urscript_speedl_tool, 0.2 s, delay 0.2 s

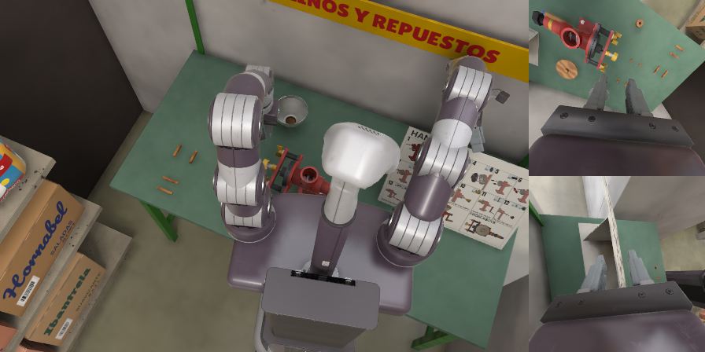R 553 1234 638, 34 71 -62, -37 -50 -78, 41. L -56 1125 635, -2 100 0, -99 -2 15, 34. Base. Camera 1515, -4 91 41, 100 4 0

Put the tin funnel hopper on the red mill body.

speedl(in_tool([0.000, -0.004, 0.102, 0.00, 0.00, 0.00]), a=5) # right
rq_move(145) # right
speedl(in_tool([0.000, 0.000, 0.000, 0.00, 0.00, 0.00]), a=5) # left
rq_move(162) # left
set_base([0.000, 0.000, 0.00])
